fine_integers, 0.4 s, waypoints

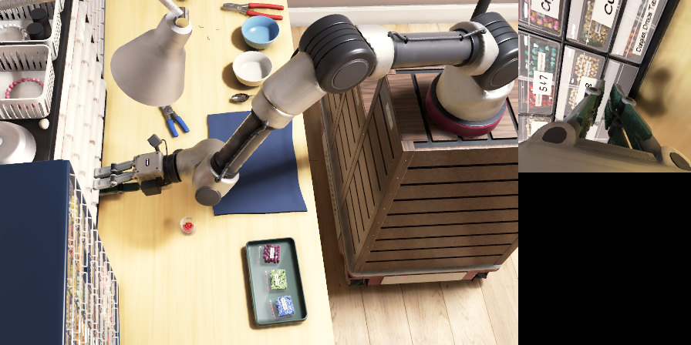R 411 -924 71, -1 -97 -26, 0 26 -97, 12. Camera 1145 -685 1250, -53 7 -84, 7 100 4
41122,-92368,7140,-102,-24873,19091,1231

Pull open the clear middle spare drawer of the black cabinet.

41152,-87320,7129,-65,-24897,19018,28
